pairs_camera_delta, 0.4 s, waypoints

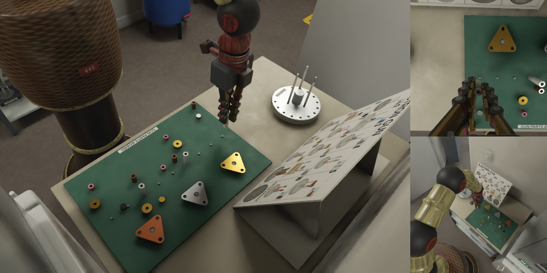R 55 -56 775, -3 63 78, -69 55 -47, 10. Base. Camera 666, 2 -63 -78

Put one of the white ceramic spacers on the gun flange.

position x=+66 y=-60 z=-29 rotation rx=+0.0 ry=+5.3 rz=+6.8 grip=-10 | base forward=+0 left=+0 turn_left=+0.0
